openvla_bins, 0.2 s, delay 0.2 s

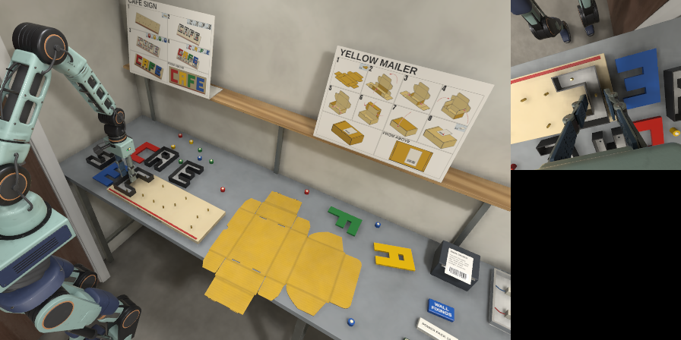R -523 19 1334, -5 75 66, -85 -37 36, 39. Base. Camera 1760, 5 -75 -66

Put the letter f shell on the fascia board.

123 118 124 128 123 124 146 128 128 128
